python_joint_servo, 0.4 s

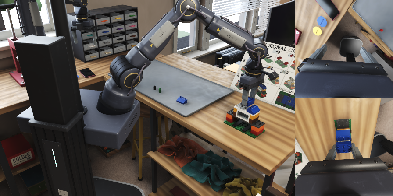R joints 44 32 -45 74 21 63 37, 205 -694 138, 0 0 -100, -83 56 0, 46. L joints -20 17 -9 97 -18 71 19, 433 185 269, 0 0 -100, 0 -100 0, 110. Torso joints 528. Base. Camera -863 -585 700, 84 27 -48, 29 -96 -3
right.servo_j([0.762, 0.559, -0.793, 1.297, 0.375, 1.091, 0.649])
right.gripper.move(0.046)
left.servo_j([-0.351, 0.296, -0.150, 1.701, -0.316, 1.239, 0.323])
left.gripper.move(0.110)
torso.move(0.528)
base.move(0.000, 0.000, 0.000)

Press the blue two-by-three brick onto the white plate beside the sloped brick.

right.servo_j([0.756, 0.556, -0.795, 1.304, 0.373, 1.087, 0.651])
right.gripper.move(0.036)
